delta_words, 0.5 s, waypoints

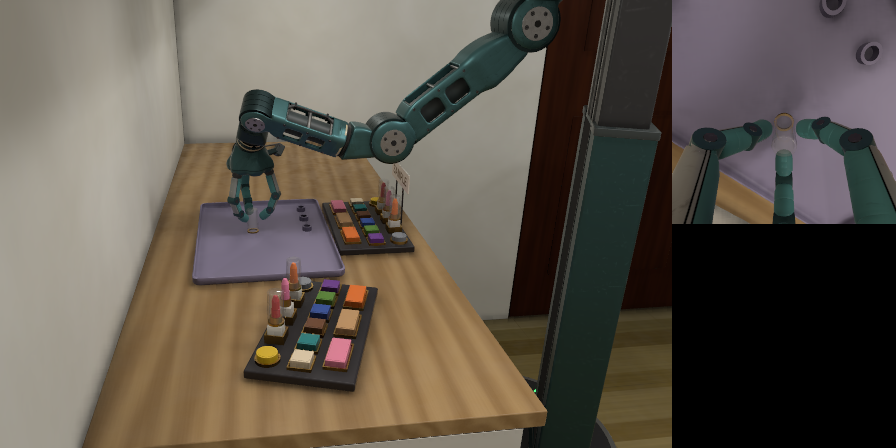R -172 461 1206, 0 100 0, 40 0 -91, 29, tips 0 -22 152, 20 11 152, -20 12 152. Base. Camera 510, 1 37 93, 100 -2 0

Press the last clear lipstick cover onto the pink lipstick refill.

R down 3 tipaway 0 close 24t500511497i489493497m511493496 B500500500
